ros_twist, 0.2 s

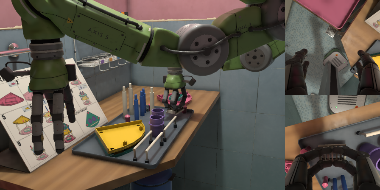R 451 -166 48, 1 0 -100, -6 100 0, 0, tips 18 -8 129, 18 7 129, -18 8 130, -18 -8 130. L 330 451 196, 0 0 -100, 71 -70 0, 126, tips 18 74 147, 18 -74 147, -18 -74 147, -18 74 147. Base. Camera -141 731 409, 63 -73 -27, -77 -64 -4

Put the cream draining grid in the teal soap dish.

right_twist: {linear: {x: 0.016, y: -0.027, z: 0.048}, angular: {x: 0.00, y: 0.00, z: 0.02}}
right_gripper: {position: 0.000}
right_thumb: {thumb_x: 0.000, thumb_y: 0.000, thumb_z: 0.000}
right_index: {index_x: 0.000, index_y: 0.000, index_z: 0.000}
right_middle: {middle_x: 0.000, middle_y: 0.000, middle_z: 0.000}
right_ring: {ring_x: 0.000, ring_y: 0.000, ring_z: 0.000}
left_twist: {linear: {x: 0.000, y: 0.000, z: 0.000}, angular: {x: 0.00, y: 0.00, z: 0.00}}
left_gripper: {position: 0.126}
left_thumb: {thumb_x: 0.000, thumb_y: 0.000, thumb_z: 0.000}
left_index: {index_x: 0.000, index_y: 0.000, index_z: 0.000}
left_middle: {middle_x: 0.000, middle_y: 0.000, middle_z: 0.000}
left_ring: {ring_x: 0.000, ring_y: 0.000, ring_z: 0.000}
cmd_vel: {linear: {x: 0.000, y: 0.000}, angular: {z: 0.00}}
